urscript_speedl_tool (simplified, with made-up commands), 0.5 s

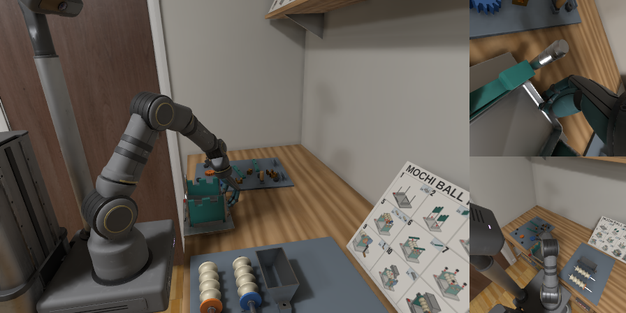R -58 536 888, -34 91 -25, 88 40 26, 0, tips 15 36 103, 21 48 106, 5 46 106. Base. Camera 1391, -2 37 93, 100 5 0

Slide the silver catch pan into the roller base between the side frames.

speedl(in_tool([0.001, -0.006, 0.004, -0.15, -0.02, 0.03]), a=5)
rq_move(255)
set_thumb([0.000, 0.000, 0.000])
set_index([0.000, 0.000, 0.000])
set_middle([0.000, 0.000, 0.000])
set_base([0.000, 0.000, 0.000])
